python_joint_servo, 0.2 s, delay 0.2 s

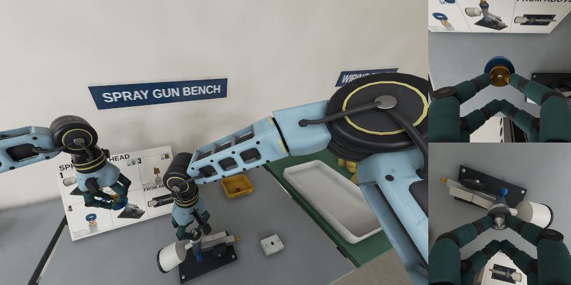R joints 126 0 -122 100 -54 59 135, 377 46 186, 0 0 -100, -56 83 0, 14, tips 19 -15 130, 19 15 131, -19 7 130, -19 -6 131. L joints 132 61 -124 113 -71 86 -30, 428 267 261, 0 0 -100, 25 -97 0, 18, tips 19 17 130, 19 -17 130, -19 -4 125, -19 5 125. Torso joints 762. Base. Camera 142 -5 633, 84 -6 -54, -7 -100 0
right.servo_j([2.207, 0.005, -2.124, 1.754, -0.940, 1.023, 2.353])
right.gripper.move(0.014)
right.move_thumb(0.019, -0.015, 0.130)
right.move_index(0.019, 0.015, 0.131)
right.move_middle(-0.019, 0.007, 0.130)
right.move_ring(-0.019, -0.006, 0.131)
left.servo_j([2.305, 1.070, -2.162, 1.980, -1.237, 1.509, -0.515])
left.gripper.move(0.018)
left.move_thumb(0.019, 0.017, 0.130)
left.move_index(0.019, -0.017, 0.130)
left.move_middle(-0.019, -0.004, 0.125)
left.move_ring(-0.019, 0.005, 0.125)
torso.move(0.762)
base.move(0.000, 0.000, 0.000)

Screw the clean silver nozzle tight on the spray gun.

right.servo_j([2.100, 0.050, -2.005, 1.776, -1.085, 1.118, 1.592])
right.gripper.move(0.028)
right.move_thumb(0.019, -0.023, 0.131)
right.move_index(0.019, 0.021, 0.131)
right.move_middle(-0.019, 0.019, 0.130)
right.move_ring(-0.019, -0.019, 0.131)
left.servo_j([2.307, 1.069, -2.161, 1.982, -1.237, 1.510, -0.513])
left.gripper.move(0.003)
left.move_thumb(0.019, -0.014, 0.114)
left.move_index(0.018, 0.028, 0.092)
left.move_middle(-0.019, 0.025, 0.102)
left.move_ring(-0.019, -0.025, 0.101)
